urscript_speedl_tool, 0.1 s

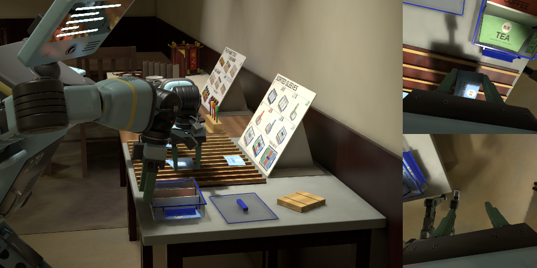R -130 488 1383, -18 98 -5, 19 -1 -98, 68. L -46 559 1819, 1 100 -1, -98 0 -18, 56. Base. Camera 625, 0 25 97, 100 0 0

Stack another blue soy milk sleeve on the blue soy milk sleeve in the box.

speedl(in_tool([0.000, 0.000, 0.000, 0.00, 0.00, 0.00]), a=5) # right
rq_move(97) # right
speedl(in_tool([0.137, 0.030, -0.045, 0.09, 0.10, -0.91]), a=5) # left
rq_move(127) # left
set_base([0.000, 0.000, 0.00])
